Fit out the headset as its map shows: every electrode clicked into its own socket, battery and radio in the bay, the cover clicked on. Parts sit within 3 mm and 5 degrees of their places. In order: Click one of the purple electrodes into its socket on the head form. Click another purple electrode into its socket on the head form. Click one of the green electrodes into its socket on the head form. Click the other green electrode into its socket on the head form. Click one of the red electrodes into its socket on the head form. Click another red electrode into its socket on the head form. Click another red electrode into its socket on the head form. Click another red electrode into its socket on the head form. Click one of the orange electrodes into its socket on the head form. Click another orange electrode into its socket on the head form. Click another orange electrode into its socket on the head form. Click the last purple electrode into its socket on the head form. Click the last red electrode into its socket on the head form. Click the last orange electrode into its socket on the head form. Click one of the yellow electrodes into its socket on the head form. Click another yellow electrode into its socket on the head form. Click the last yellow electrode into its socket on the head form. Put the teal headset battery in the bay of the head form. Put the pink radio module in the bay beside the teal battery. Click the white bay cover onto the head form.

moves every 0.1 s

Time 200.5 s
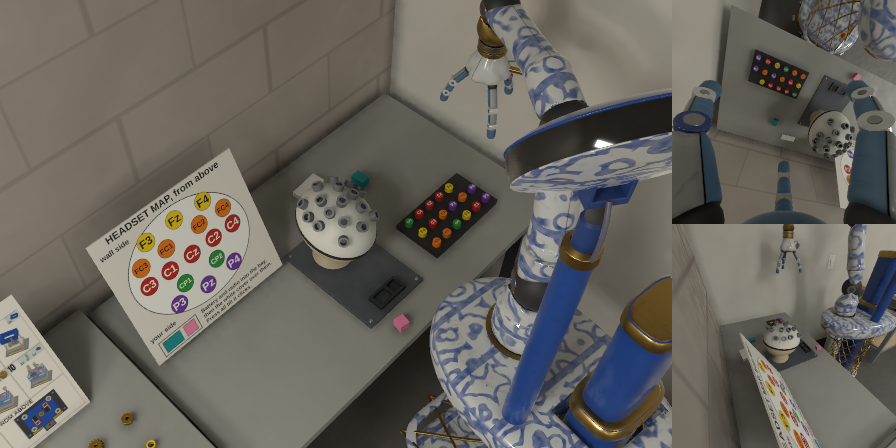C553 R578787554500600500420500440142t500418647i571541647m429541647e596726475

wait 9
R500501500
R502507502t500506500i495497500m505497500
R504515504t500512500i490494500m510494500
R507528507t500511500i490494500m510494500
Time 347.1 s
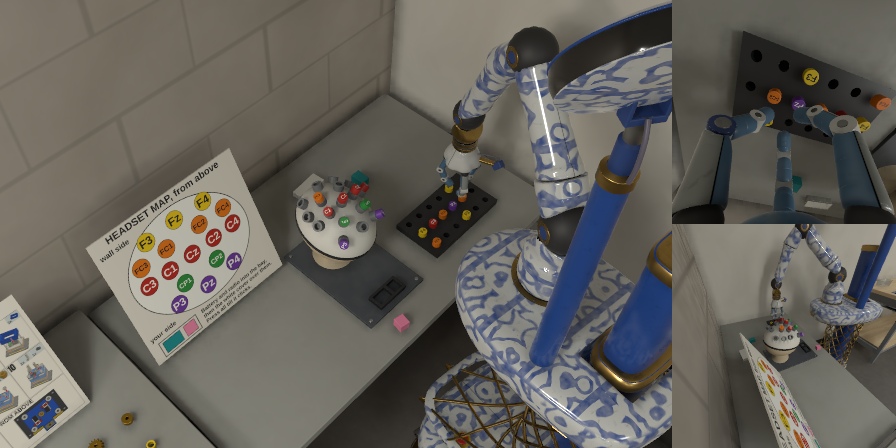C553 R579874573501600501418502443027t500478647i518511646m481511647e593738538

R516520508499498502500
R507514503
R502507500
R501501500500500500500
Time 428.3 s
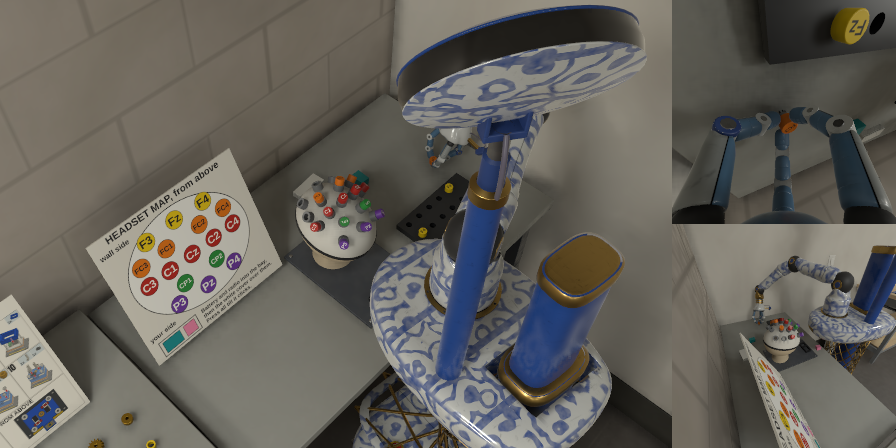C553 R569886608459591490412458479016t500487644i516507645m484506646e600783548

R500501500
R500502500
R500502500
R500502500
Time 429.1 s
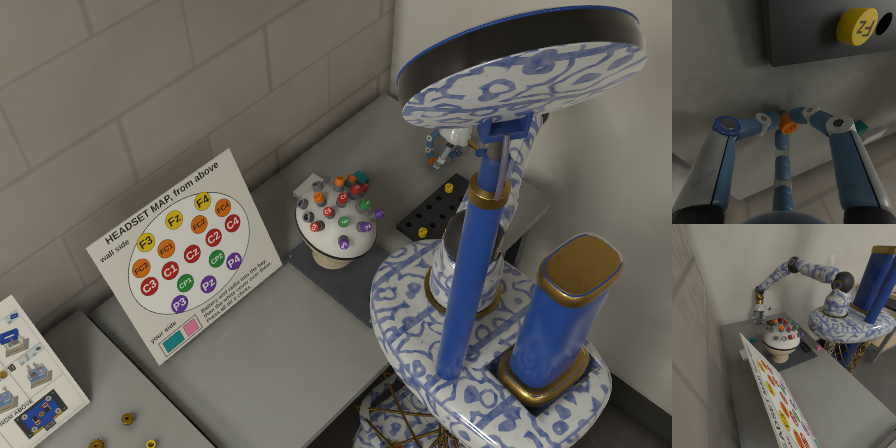C553 R569888608459591490412458479016t500487644i516506645m484506645e600784548

R500499500
hold
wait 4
Rt500499501i494500498m506499498
Rt500495501i498502499m502502499
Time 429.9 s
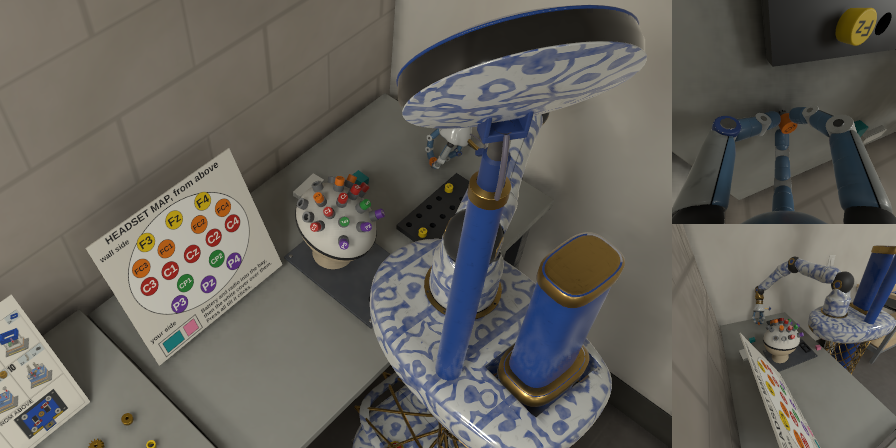C553 R569887608459591490412458479016t500487644i516506645m484506645e600784548

Rt500491502i503505501m497505501
Rt500491502i504505501m496505501
Ri504504501m496504501
hold
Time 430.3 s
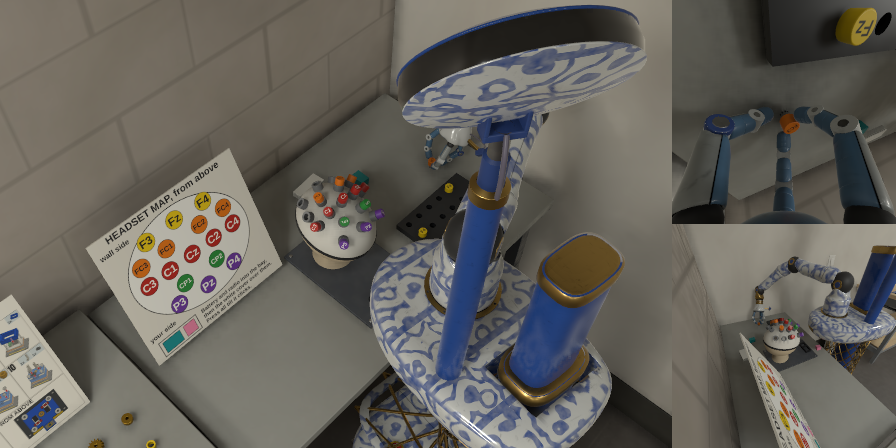C553 R569887608459591490412458479030t500477646i520511646m480511646e600784548

Rm499501500
hold
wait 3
R500499499
hold
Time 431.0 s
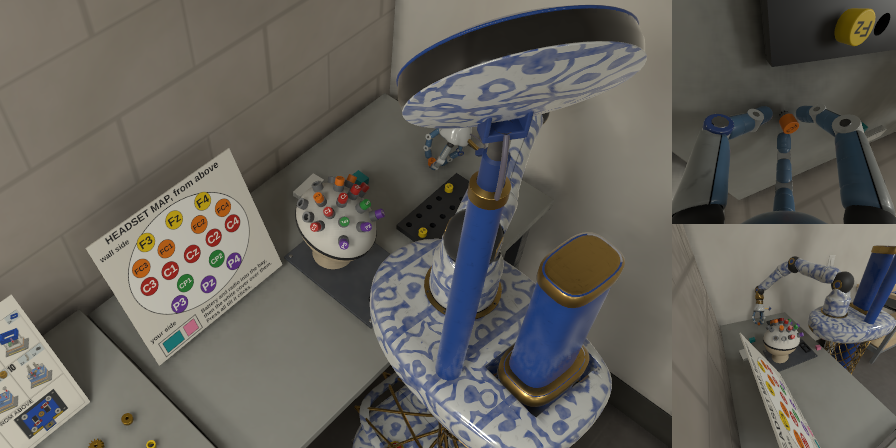C553 R569887608459591490412458479032t500476646i521512646m479512646e600784548

hold
hold
R505488502
R510477503
R508482502
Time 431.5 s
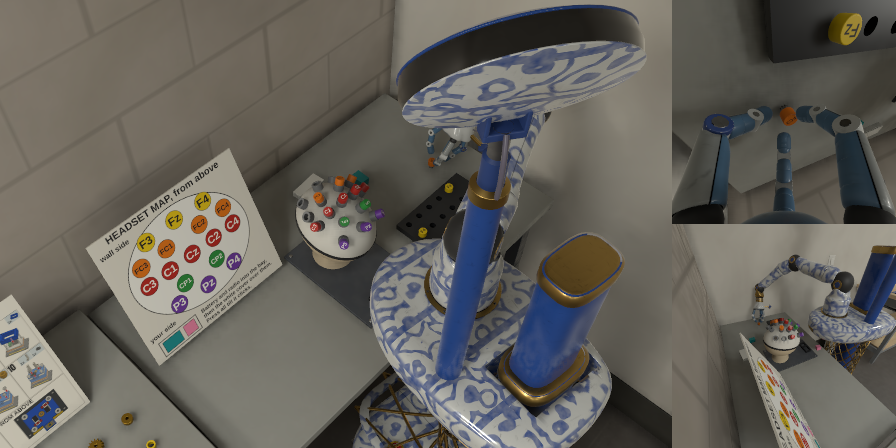C553 R571882609459591491412458479032t500476646i521512646m479512646e601781547

hold
hold
hold
hold
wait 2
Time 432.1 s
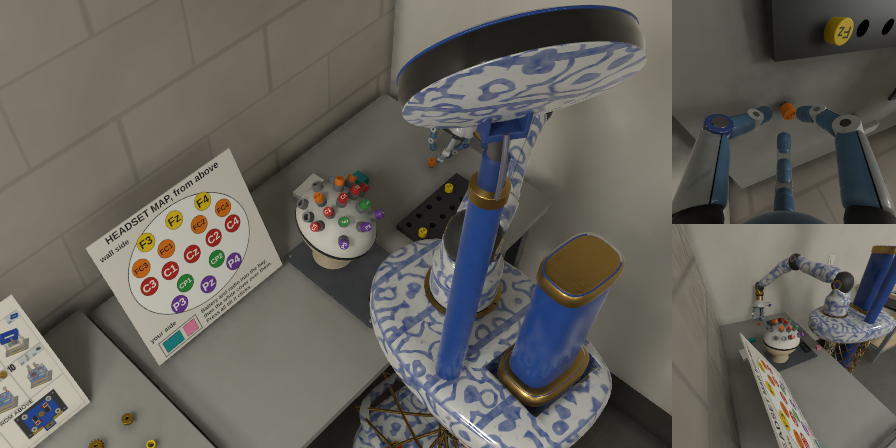C553 R572881609459591490412458479032t500476646i521512646m479512646e601780547

R499498499501499498500t500501500i499499500m502499500
R497496499502499494500t500505498i493496497m507496497
R493494499503499489500t500501500i498499500m502499500
R490493497503499486500t500505498i493496497m506496497
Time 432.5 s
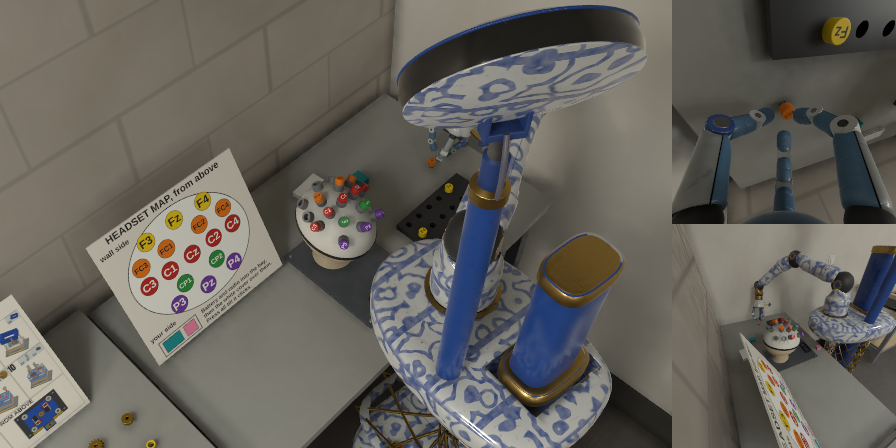C553 R570880609467594492409467477024t500479646i517510645m483510645e598775547

R489493497504498484500t500499501i502501501m498501501
R490494497505498483500t500502499i497498499m503498499
R492497498504499484500t500498501i503502502m497502502
R494501498503499486500
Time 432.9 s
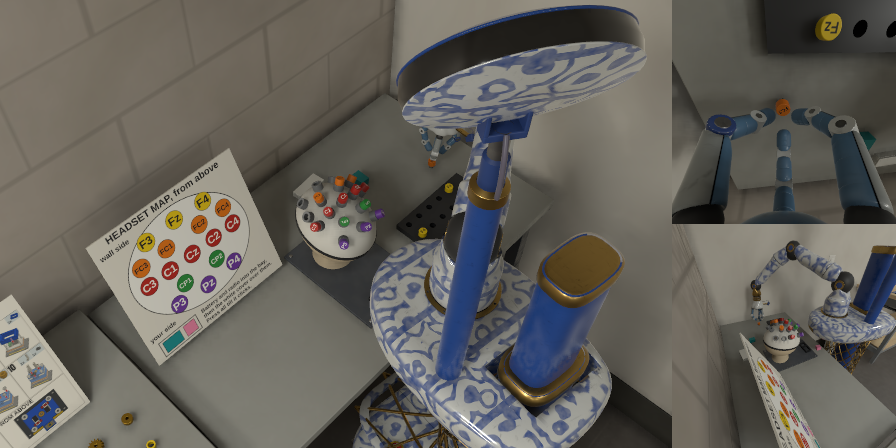C553 R567878608491600498404491474022t500480645i516509645m484509645e584763548

R497506499502499491500
R498508500501499495500
R500506500
R500502500
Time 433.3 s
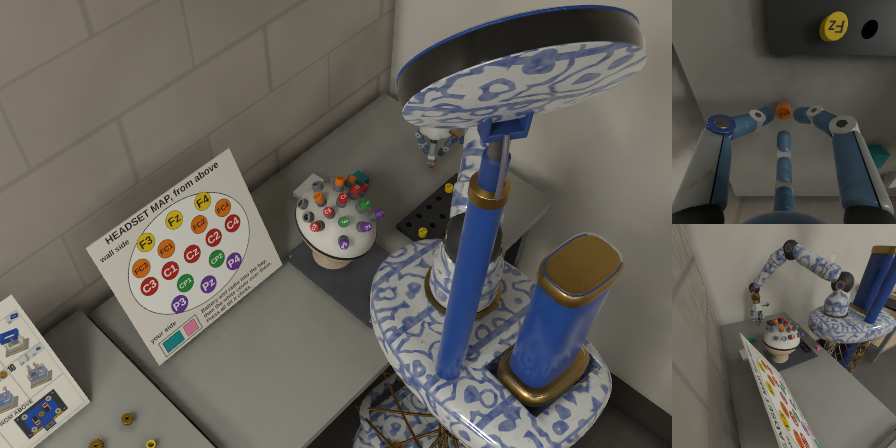C553 R566880608500600500404500473026t500479646i518511646m482510646e578763549

hold
hold
hold
R500506500501500500500
R500512500
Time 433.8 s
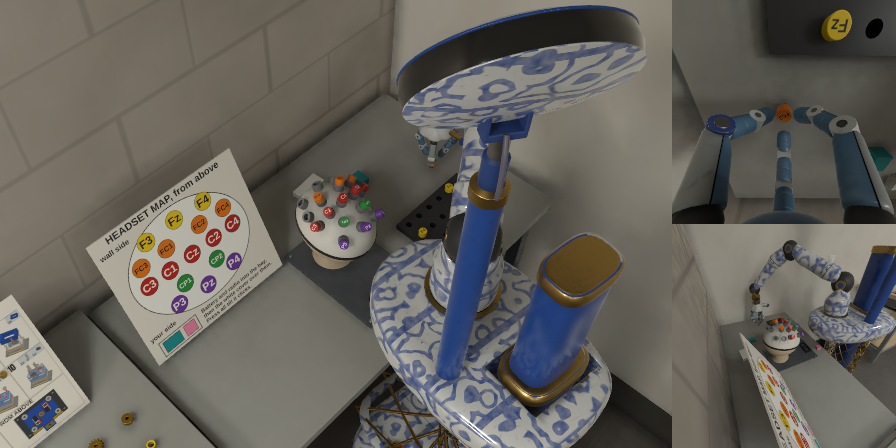C553 R566882607500600500404500473026t500479646i518511646m482510646e578764549

R500514500
R500513500
R500508500
hold
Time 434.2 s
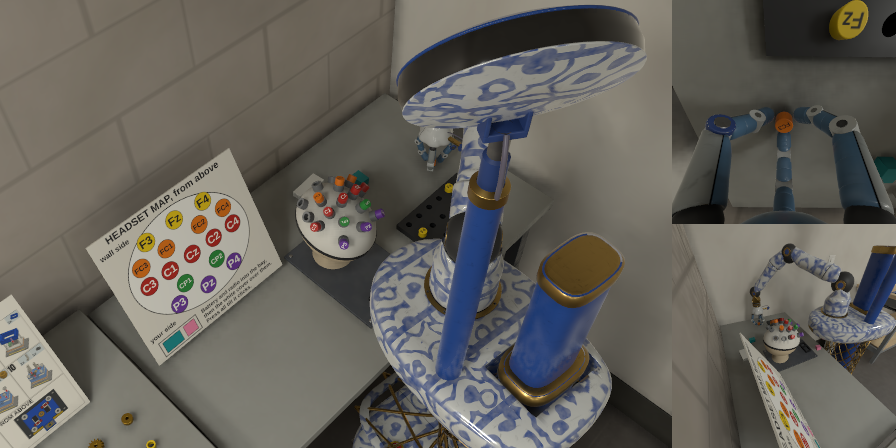C553 R566887608500600500404500473026t500479646i518511646m482510646e577767551

hold
hold
R500500500500501500500t500504500i496498500m504498500
hold
Rt500504500i496497500m504498500
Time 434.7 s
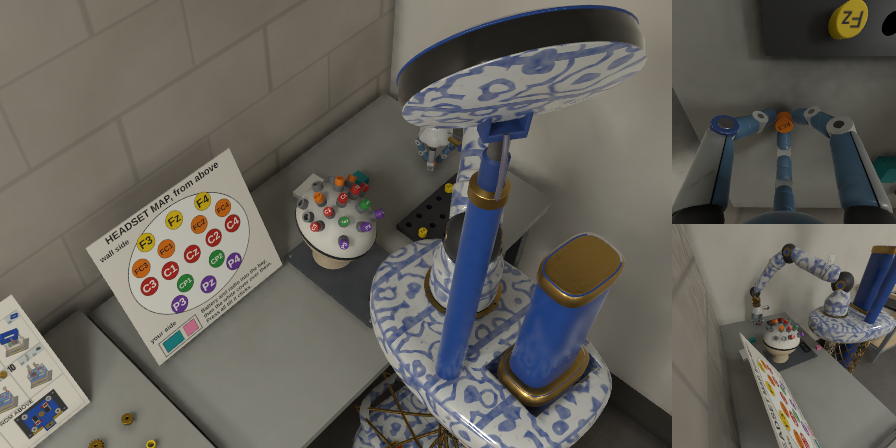C553 R566887608500600500404500474020t500482646i515509647m485509647e577767551

R500499500t500504500i496497500m504497500
Rt500502501i500499500m501500500
Rt500504498i494497496m506496496
R500499500t500508496i487493493m512493493
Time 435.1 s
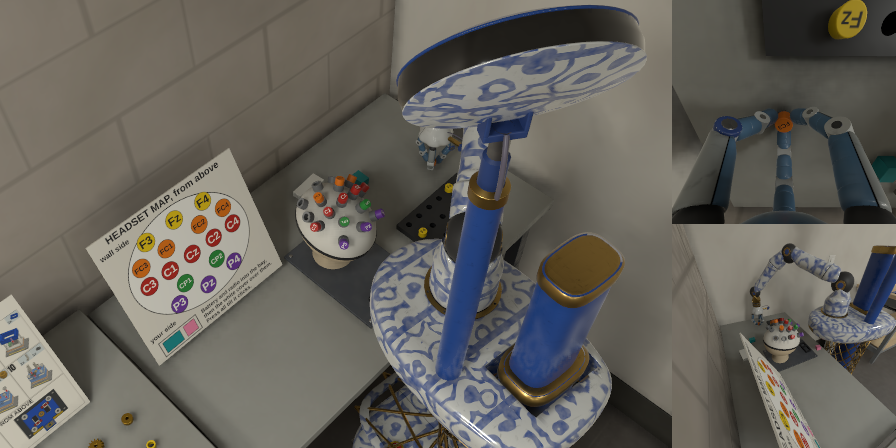C553 R566887608500600500404500474017t500483647i514508646m486508646e577767551

R500492500t500512493i483491490m516490490
R499483499i484491491m515491491
R497470497501501499500
R493459493502501498500
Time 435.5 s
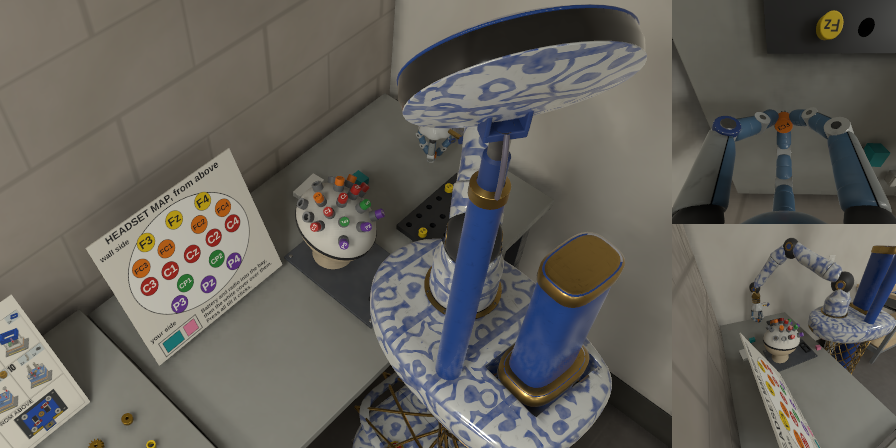C553 R565877607501600502403502475015t500484646i513508646m487508646e577761548

R482456485503500496500i485491492
R472459478503500494500
R466464474504500493500
R464468472504500493500
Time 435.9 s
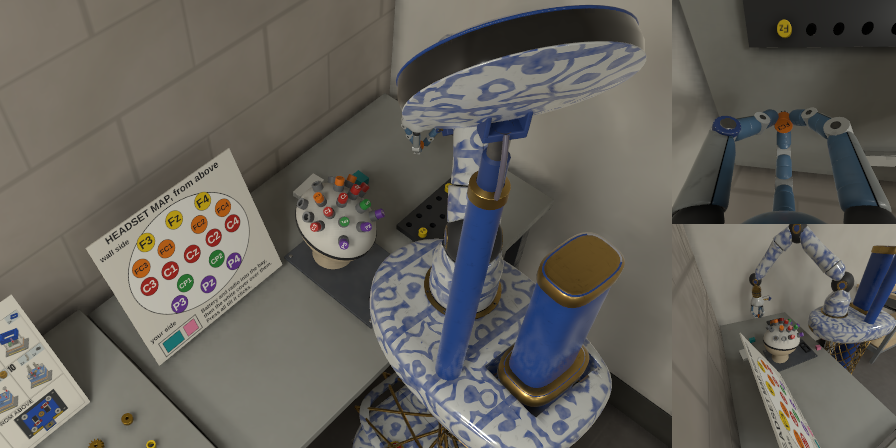C553 R553860597510599508404512475015t500484646i513508646m487508646e566743538

R463469471503500494500
R461470470504500494500
R461471470504500493500
R460472470504500492500
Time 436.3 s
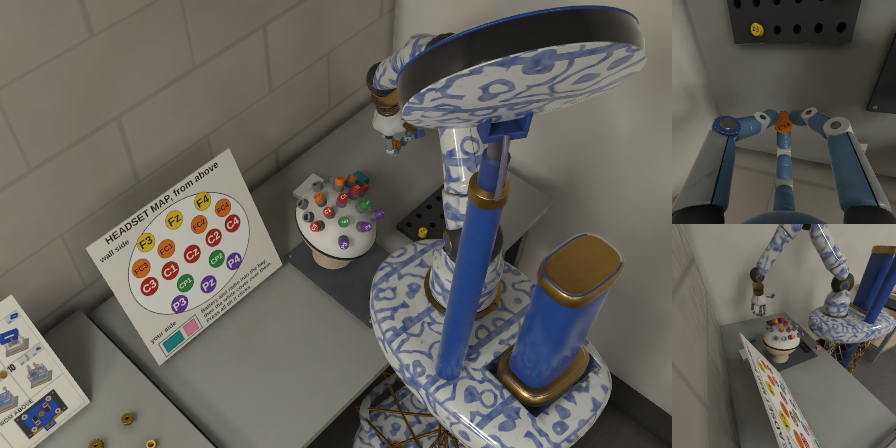C553 R536847585520597515406523476015t500484646i513508646m487507646e552731525

R460473470504500492500
R460474470504500493500
R461475469504500493500
R461475468505500492500
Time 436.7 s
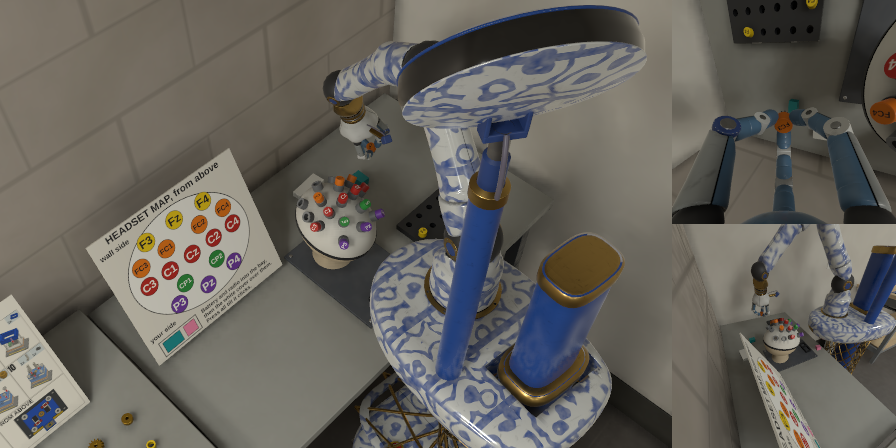C553 R519835571530593522409535478015t500484646i513508646m487507646e542725512

R460477467505500492500
R460479466505500492500
R461482465505500492500
R461484464505500491500
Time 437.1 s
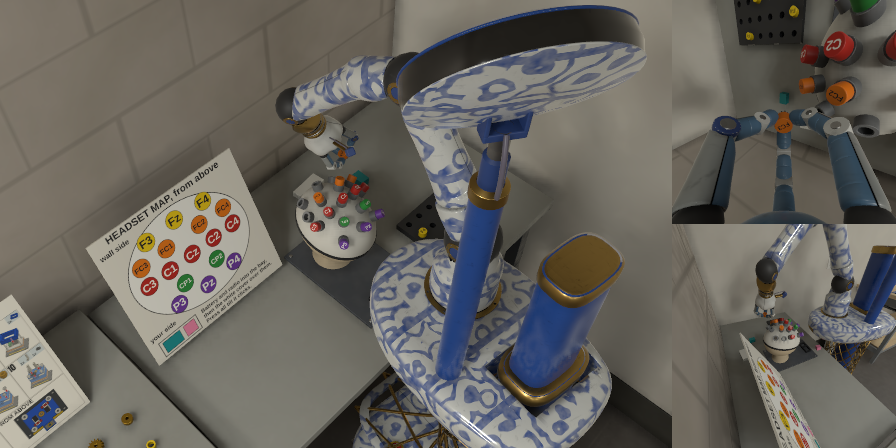C553 R502826556541586530414547481015t500484646i513508646m487507646e533724503

R461488461505500491500
R462493459506501491500e471513492
R464499457506500490500
R467506457506500490500
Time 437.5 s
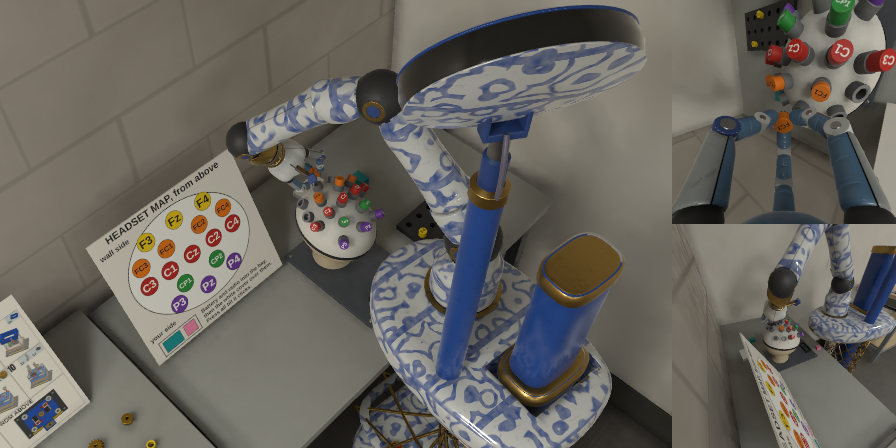C553 R486823538552577537421560486015t500484646i513508646m487508646e520729499

R471514456506500491500
R476521457506500491500
R483525464505500492500
R491525474504500494500
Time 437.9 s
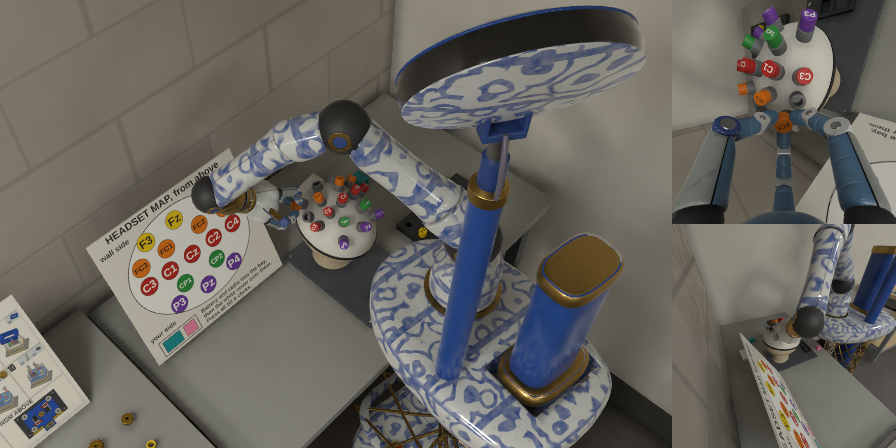C553 R476832522562566543430571492015t500484646i513508646m487508646e504741493

R499519487503500497500
R504512497501500499500
R504505501
hold
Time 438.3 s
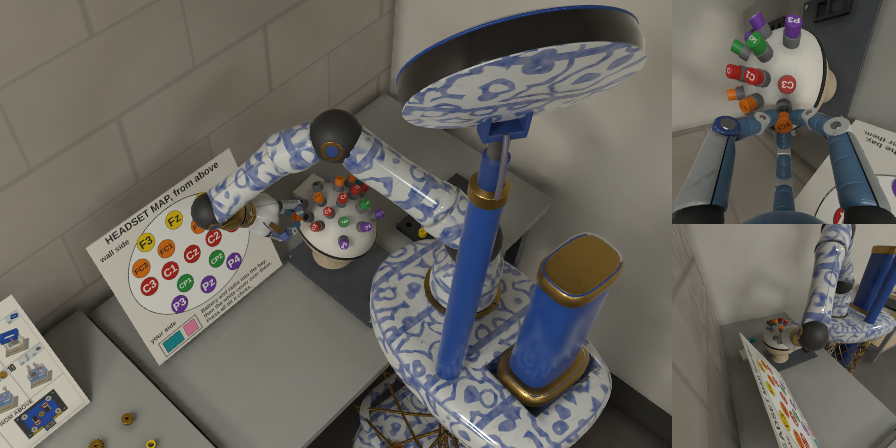C553 R477836520563564544431572494015t500484646i513508646m487508646e500745491

hold
R500500500
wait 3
R500500501
R501501502
R502502502i486491491m514492492
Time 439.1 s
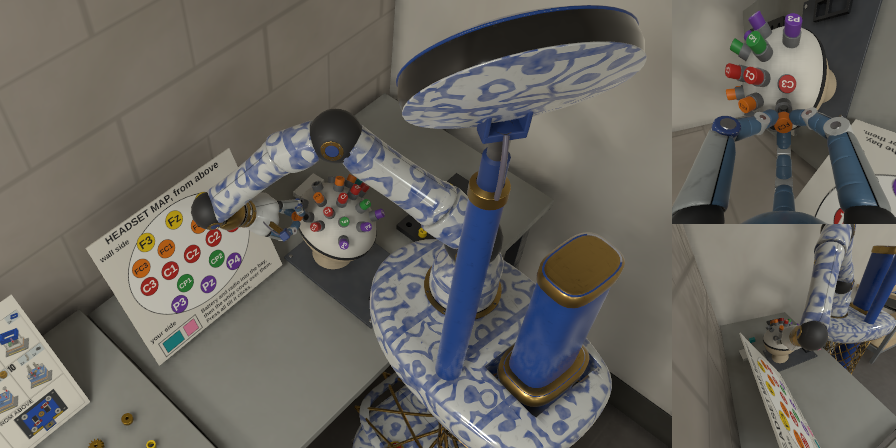C553 R477837520563564544431572493015t500484646i513508646m487508646e500745491

R503502502
R503503502
R503503503
R503503503
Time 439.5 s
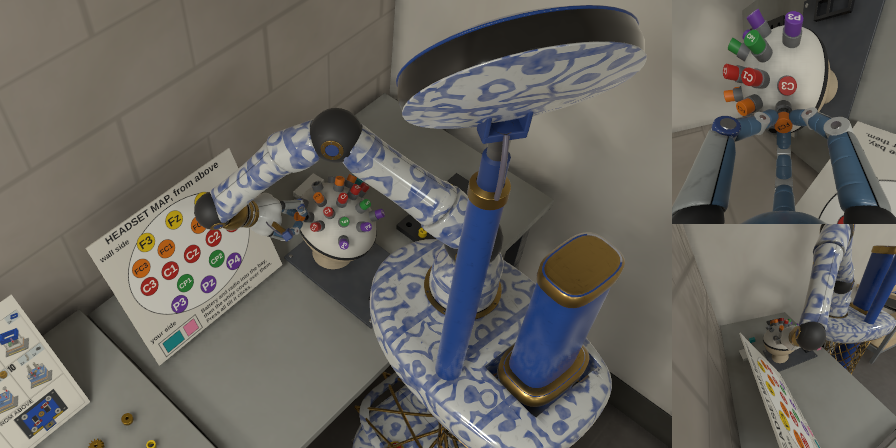C553 R478838521563564544431572493015t500484646i513508646m487508646e500745492

R503502502
R503503502
R503503502
R503503502
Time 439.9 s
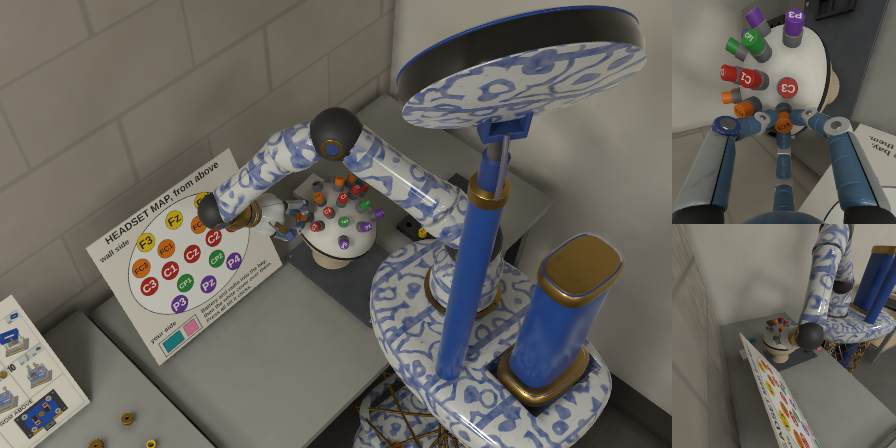C553 R480839522563564544431572493015t500484646i513508646m487508646e500745493

R503503502
R503503503
R503503503
R504503503
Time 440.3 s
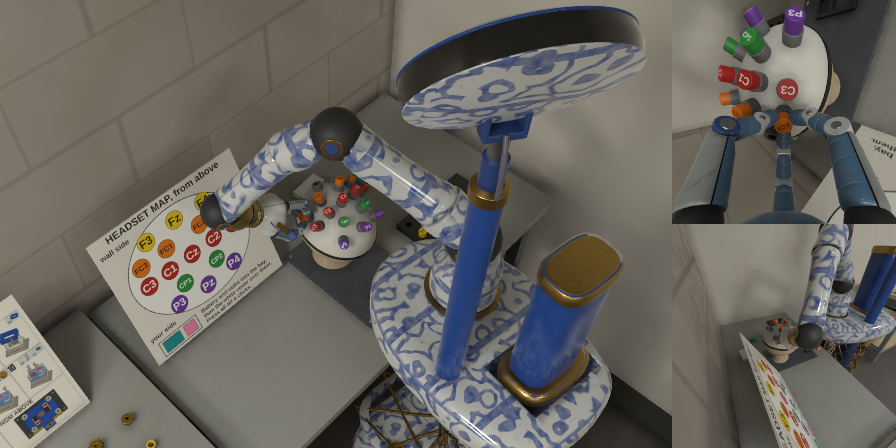C553 R480840523563564544431572493015t500484645i513507645m487507646e500745493

R506504504
R507506505
R507507506
R501500501i485492492m515492492
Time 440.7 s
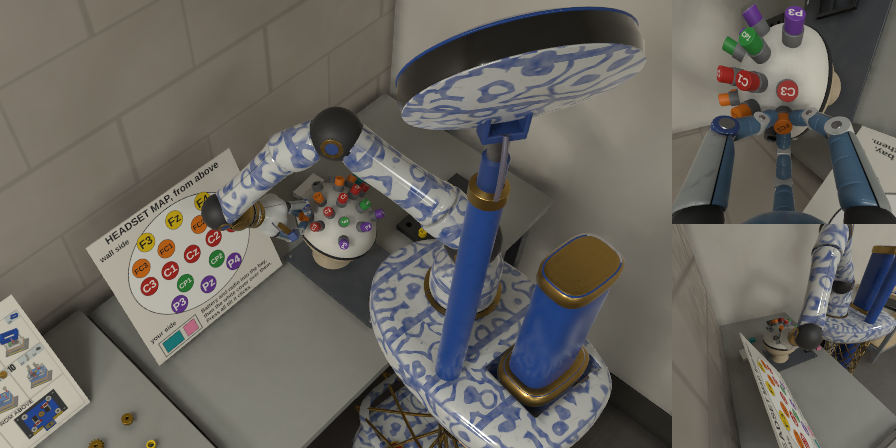C553 R481841523563564545431572493015t500484645i513507645m487507645e501745493

hold
hold
hold
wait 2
R500499501
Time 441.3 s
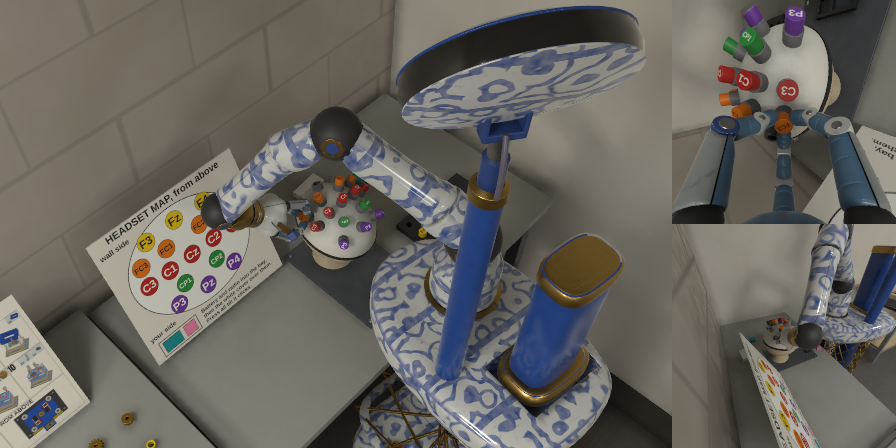C553 R481840523563564544431572493015t500484645i513508645m487508645e501745493

R499498500
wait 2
Rt500508497i488493494m511493494
R500499500501501500500t500503499i496497498m504497498
Rt500499500i501500500m499500500
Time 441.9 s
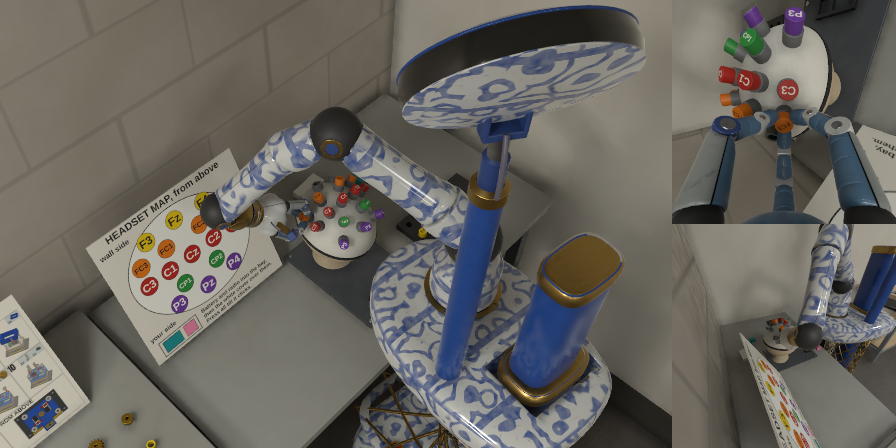C553 R481840523563564544431572495017t500483646i514508646m486508646e500745493

R499498500501501501500i501501500m499501500
R495494497t500498500i501501500m499501500
R492489493i501501499m499501499
R496481493498500503500t500499500
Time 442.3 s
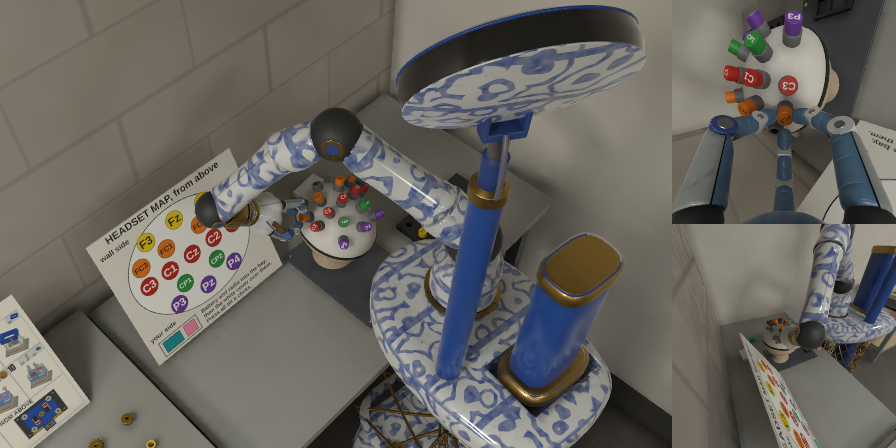C553 R478837521563564544430571495021t500481646i516510646m485509646e501745492

R506473496496500505500t500499500i502501500m497501500
R523469502494500507500t500498500m497501501
R537470508493500509500i502501501m497501501
R547476512493500510500t500498501
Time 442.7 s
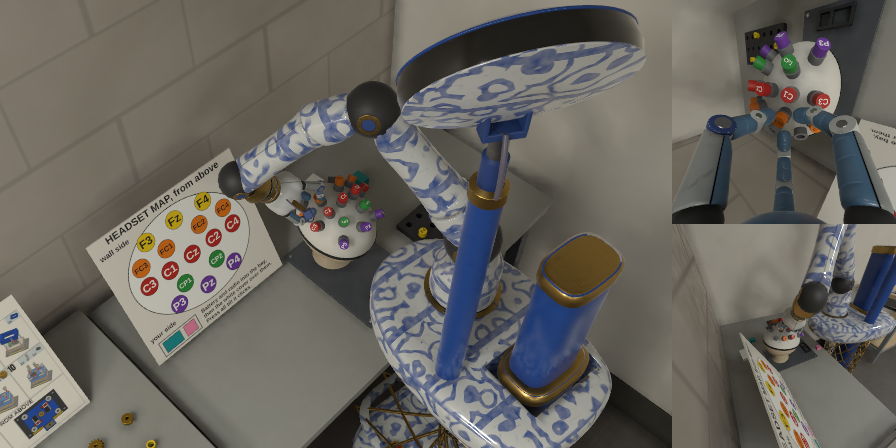C553 R490824522553575539422561489025t500480646i518511646m482510646e516730491

R551484515493500509500
R552494518493500508500
R553502519493500508500
R552509519493501508500
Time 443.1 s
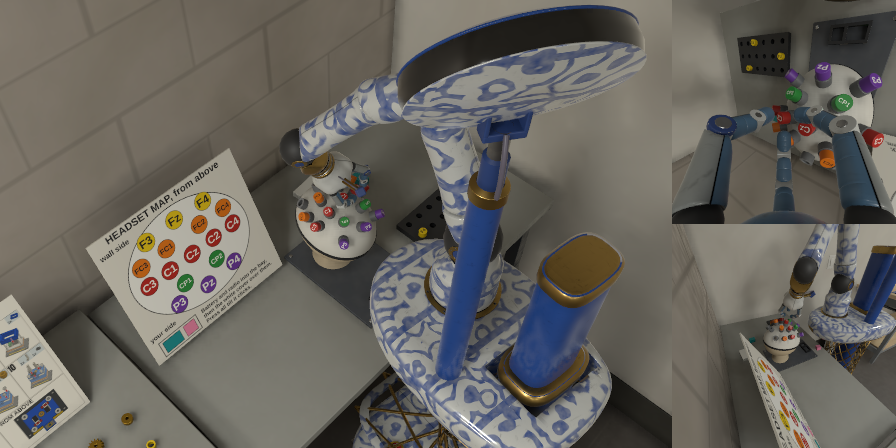C553 R513823530542585531414549483027t500479647i518511647m482511646e540717488

R550515520493501508500
R547520520494500508500
R546523519495500508500
R545526519495500508500
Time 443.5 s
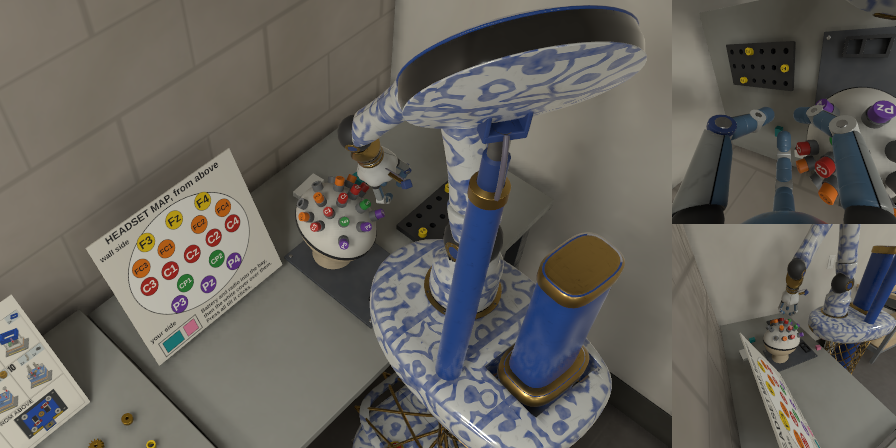C553 R533833538531592522409536479027t500479647i518511647m482511646e551714487

R543528519495499507500
R542530519495499507500
R541532519495500507500
R541533519496500506500
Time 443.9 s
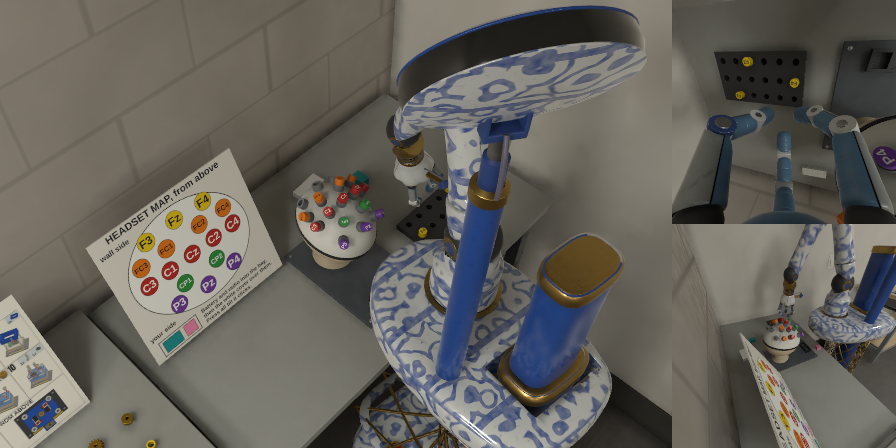C553 R551848546521597515406524476027t500479647i518511647m482511646e553716497

R540534518496500506500
R540535518496500506500
R540535519496499507500
R540536518495499507500
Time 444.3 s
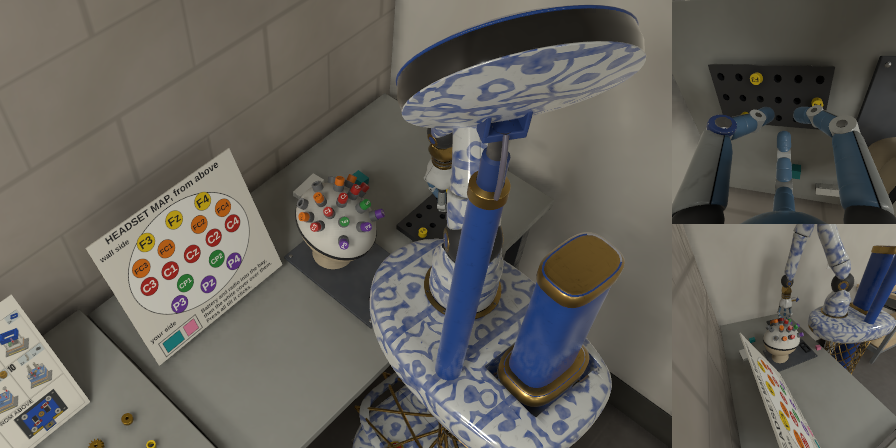C553 R569863553511599507404512474027t500479647i518511647m482511646e562724517

R539535518495500507500
R534532516496500506500
R528528513497500506500
R517522508498500504500
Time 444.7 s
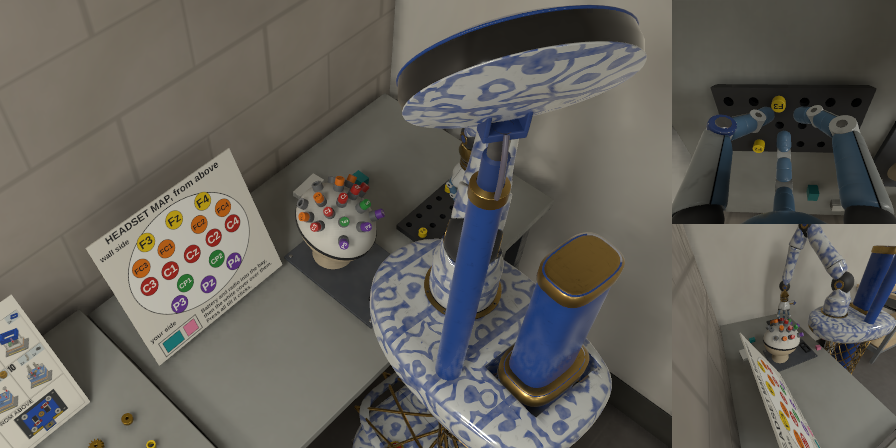C553 R582877559501600501403502474027t500478647i518511647m482511646e583737530

R508514503499500502500
R502507501
hold
R500500500500500500500
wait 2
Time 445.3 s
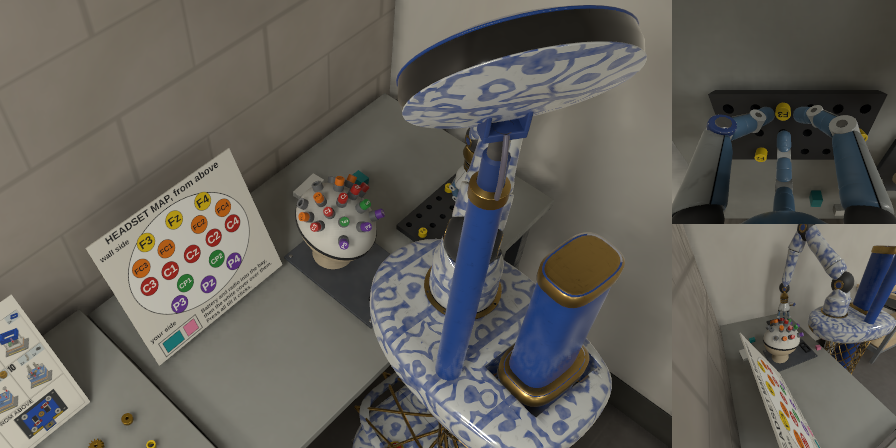C553 R584879560500600500404500474027t500479647i518511647m482511646e587741532

R500505501
R501511501
R501514501
R500513500
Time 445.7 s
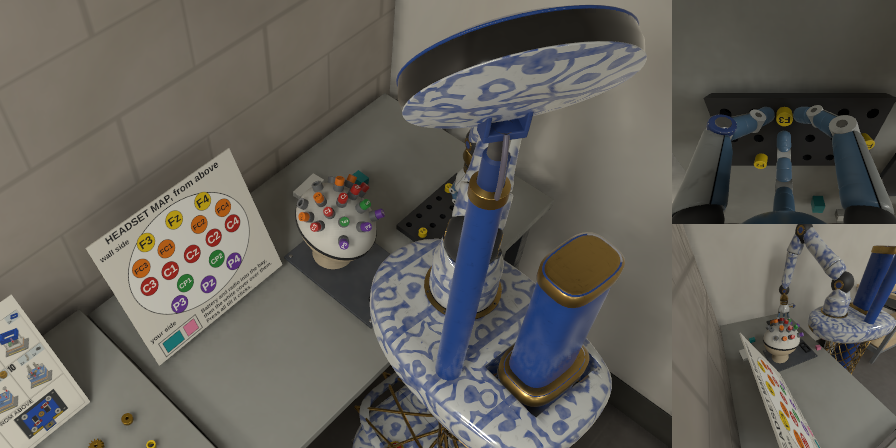C553 R584883560500600500404500474027t500479647i518511647m482511646e587744535

R499508500
R500502500
hold
hold
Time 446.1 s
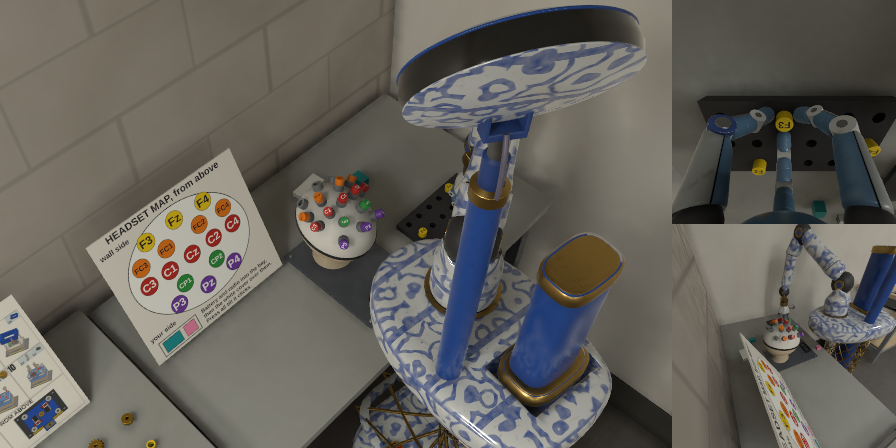C553 R584885560500600500404500474027t500479647i518511647m482511646e586745537

Rt500503500i498499500m502499500
R500500500500501500500t500505500i496497500m504498500
Rt500505500i496497500
Rt500505500i496497500m504498500
Rt500504500i496498500m504498500
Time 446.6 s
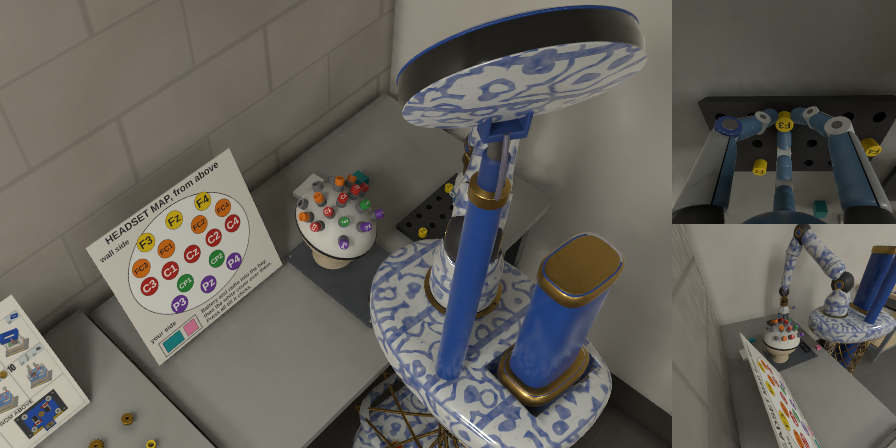C553 R584885560500600500403500475018t500484647i515508647m485509647e586745537

Rt500503499i496498499m503498499
Rt500507496i490494494m509495495
Rt500512493i485491490m514492491
R500500500500499500500t500513493i483491490m515491491
R500500500500498500500
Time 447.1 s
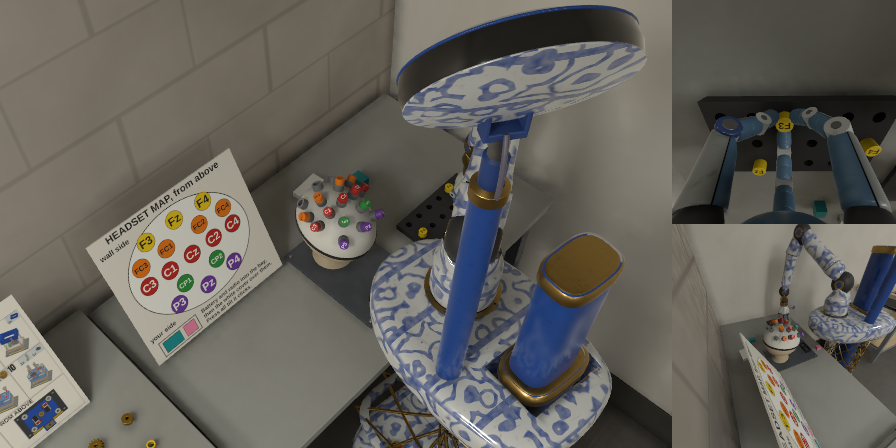C553 R584886560500600500403500474015t500485646i514508646m486508646e586745537

R500498500i484491491
R500492500
R500485500
R497473499500500499500
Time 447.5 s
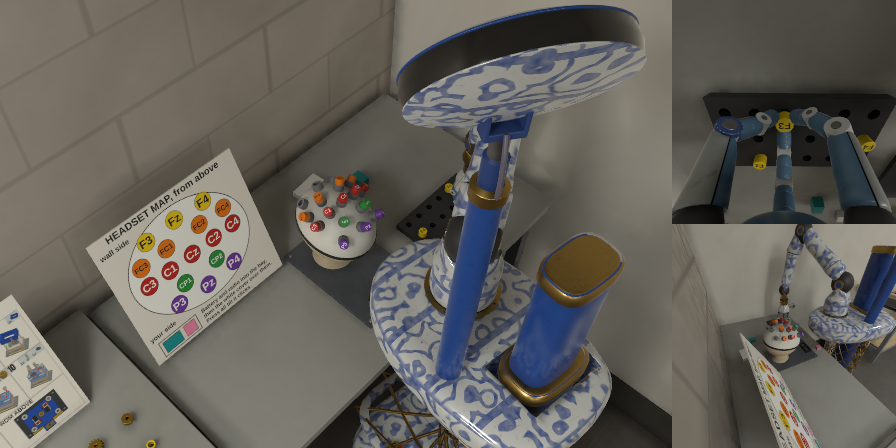C553 R584882560500600500404500473015t500485646i514508646m486508646e587743534

R492462498500499498500
R482459494501500495500
R471461491501500493500
R463463491501500492500
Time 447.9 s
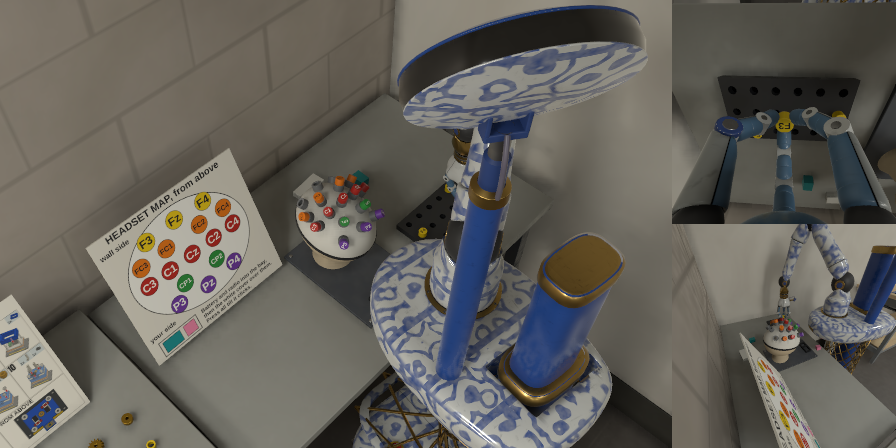C553 R576865558507600502404508473015t500485646i514508646m486508646e576729523

R461465491500500491500
R459466491500500491500
R458467491501500491500
R458468492501500491500
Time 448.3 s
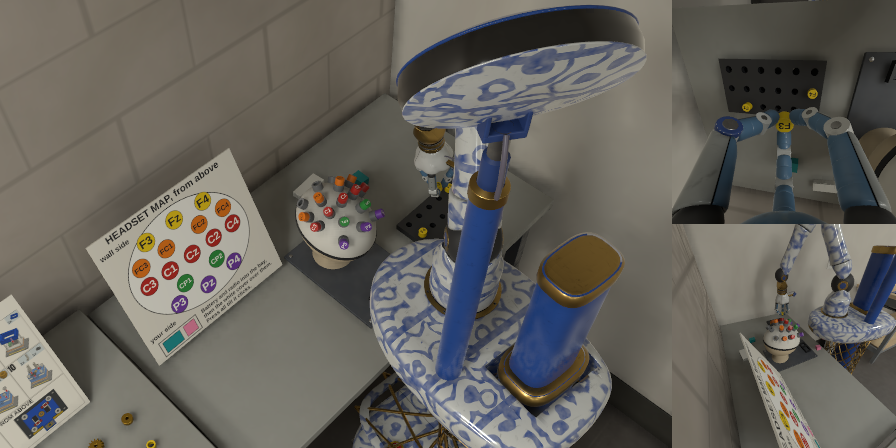C553 R559850554521598504406521473015t500485646i514508646m486508646e561720510

R458469492501501491500
R457470492500501492500
R456470492500500491500
R455472492501500491500
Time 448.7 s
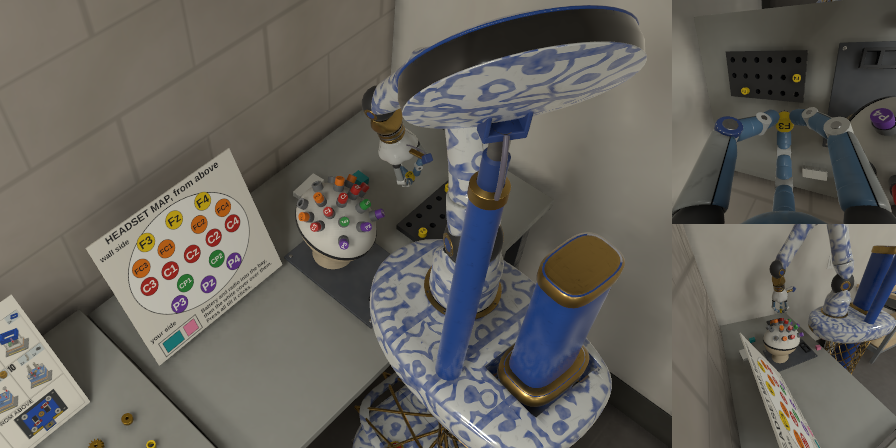C553 R541836551534594505410534474015t500485646i514508646m486508646e553718503

R453474492501500491500
R452477491501500491500
R451480491501500491500
R450483490501500490500
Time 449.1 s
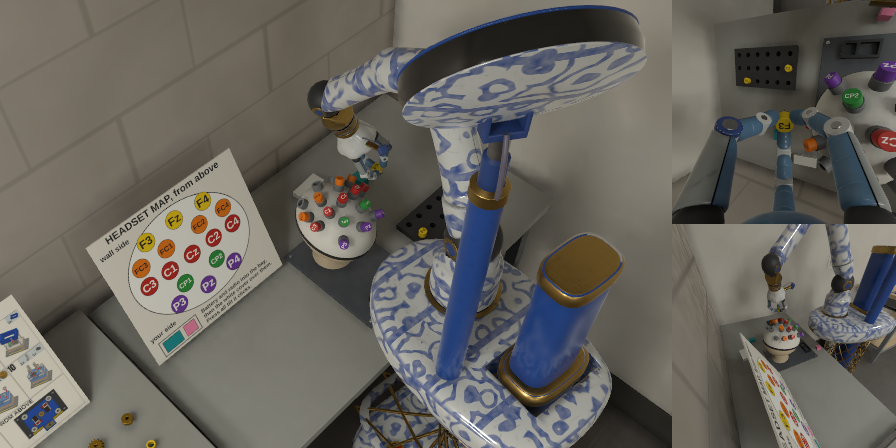C553 R520825547546589507415546475015t500485646i514508646m486508646e543720504

R449487489501500490500
R448493488501500490500
R447499487502500490500
R448506486502500491500
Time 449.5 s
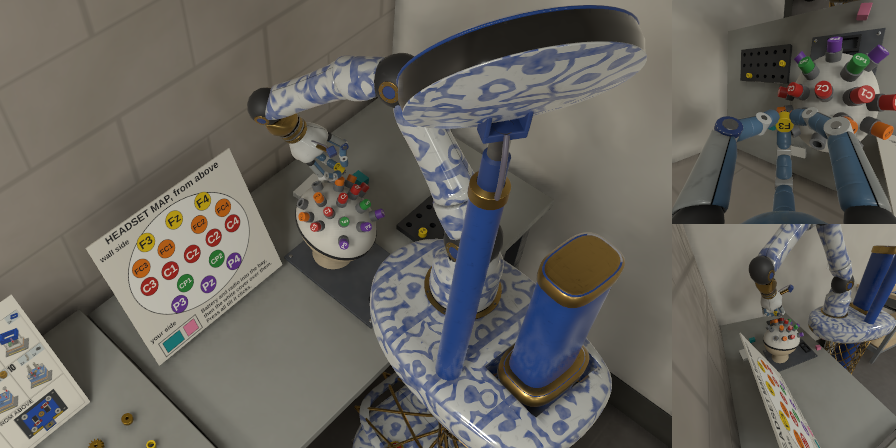C553 R498821542559580509423559476015t500485646i514508646m486508646e526730509

R450511485501500491500i485490490m515492491
R452518484501500491500
R456524485502500492500
R466526487502500493500
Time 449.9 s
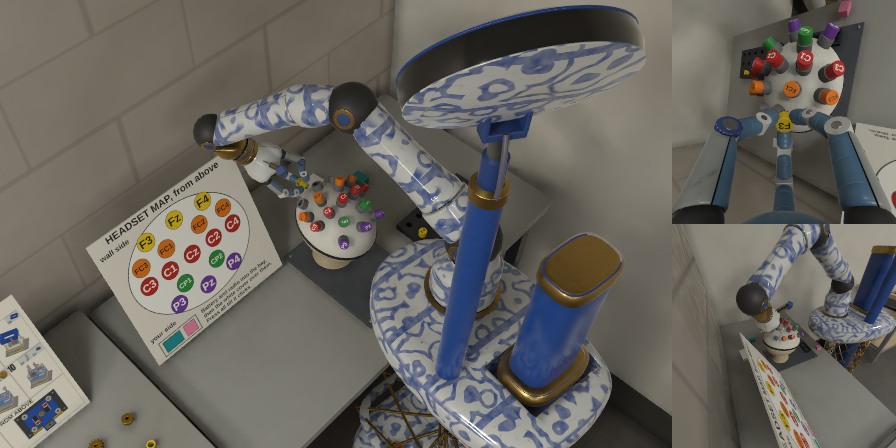C553 R477827536569572510431569478015t500485646i514508646m487508646e506749509

R478524490501500495500
R491519495
R501512499501499499500
R503506500
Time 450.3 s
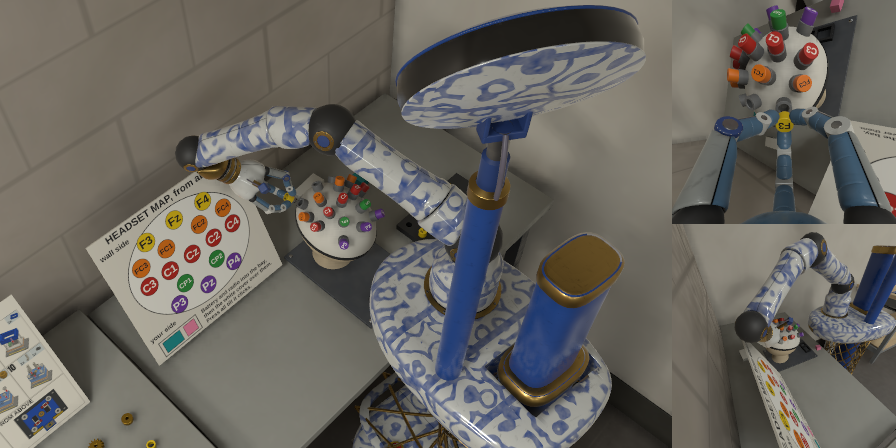C553 R472835533573568511435573478015t500485646i514507646m487508646e498759508

R501502500
hold
hold
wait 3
R501500500
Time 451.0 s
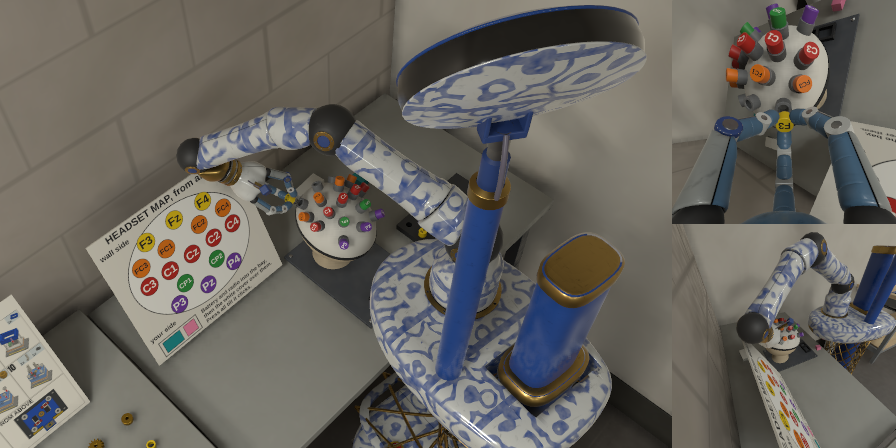C553 R473835533572568511435573478015t500485646i514507646m487508646e498759508

R502500501
R503501502
R504502501
R504503500
